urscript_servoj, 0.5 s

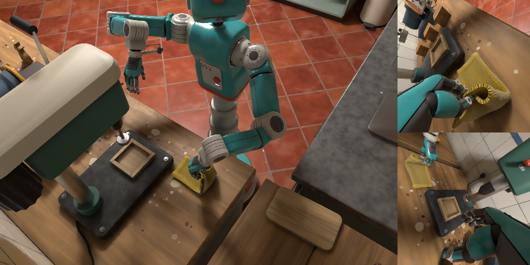R joints 105 58 -67 128 -94 87 -131, 310 -112 216, 0 0 -100, 93 37 0, 51, tips 9 1 82, 14 62 83, 3 61 82, -8 62 81, -18 61 71. L joints 59 43 -38 86 76 -93 -44, 388 182 66, -1 23 -97, -31 92 22, 0, tips 11 -29 80, 13 -39 83, 2 -37 82, -9 -33 80, -19 -35 72. Torso joints 367. Camera 711 479 900, -43 -39 -82, -60 80 -7
servoj([1.8365, 1.0173, -1.1682, 2.2392, -1.6357, 1.5235, -2.2836]) # right
rq_move(51) # right
set_thumb([0.009, 0.001, 0.082]) # right
set_index([0.014, 0.062, 0.083]) # right
set_middle([0.003, 0.061, 0.082]) # right
set_ring([-0.008, 0.062, 0.081]) # right
set_little([-0.018, 0.061, 0.071]) # right
servoj([1.0383, 0.7470, -0.6630, 1.5016, 1.3262, -1.6155, -0.7678]) # left
rq_move(255) # left
set_thumb([0.011, -0.029, 0.080]) # left
set_index([0.013, -0.039, 0.083]) # left
set_middle([0.002, -0.037, 0.082]) # left
set_ring([-0.009, -0.033, 0.080]) # left
set_little([-0.019, -0.035, 0.072]) # left
set_torso([0.367])

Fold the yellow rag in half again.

servoj([1.8369, 1.0181, -1.1676, 2.2407, -1.6350, 1.5236, -2.2828]) # right
set_thumb([0.010, 0.001, 0.082]) # right
set_little([-0.018, 0.062, 0.071]) # right
servoj([1.1767, 0.4561, -0.9379, 1.4812, 1.0324, -1.7740, -0.4807]) # left
set_thumb([0.012, -0.043, 0.074]) # left
set_index([0.013, -0.027, 0.078]) # left
set_middle([0.003, -0.032, 0.080]) # left
set_ring([-0.009, -0.032, 0.080]) # left
set_little([-0.019, -0.034, 0.072]) # left
